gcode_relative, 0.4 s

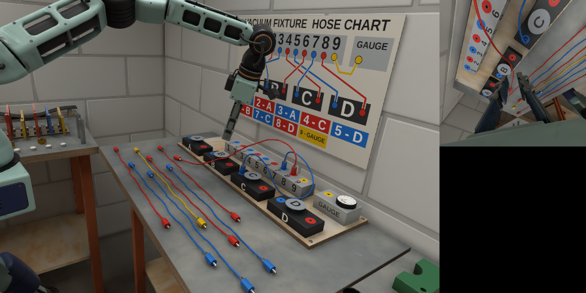R 623 -110 1006, 0 33 -94, -79 -58 -20, 24. Base. Camera -4 -705 1287, 66 66 -36, 72 -69 6

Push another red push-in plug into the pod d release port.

G91 G1 X-18.6 Y80.9 Z-46.0 A11.3 B12.5 C-12.2 S23.5
